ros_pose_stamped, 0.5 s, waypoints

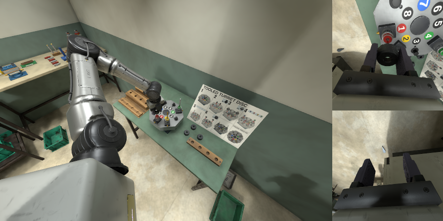R 322 -411 401, 0 0 -100, 62 -79 0, 61. L 232 525 203, 0 0 -100, 96 28 0, 40. Base. Head 75 52. Camera 179 73 771, 16 60 -78, 97 -25 0
right_pose: {position: {x: 0.3222, y: -0.4110, z: 0.4007}, orientation: {x: -0.945, y: -0.326, z: 0.000, w: 0.000}}
right_gripper: {position: 0.0605}
left_pose: {position: {x: 0.2320, y: 0.5254, z: 0.2029}, orientation: {x: 0.598, y: 0.801, z: 0.001, w: 0.000}}
left_gripper: {position: 0.0401}
base: {forward: 0.0000, left: 0.0000, turn_left: 0.000}
head: {pan: 1.315, tilt: 0.899}

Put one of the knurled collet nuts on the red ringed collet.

right_pose: {position: {x: 0.3224, y: -0.4109, z: 0.4007}, orientation: {x: -0.945, y: -0.326, z: 0.000, w: 0.000}}
left_pose: {position: {x: 0.2319, y: 0.5253, z: 0.1567}, orientation: {x: 0.599, y: 0.801, z: 0.001, w: -0.001}}
left_gripper: {position: 0.0003}
base: {forward: -0.0001, left: 0.0002, turn_left: 0.000}
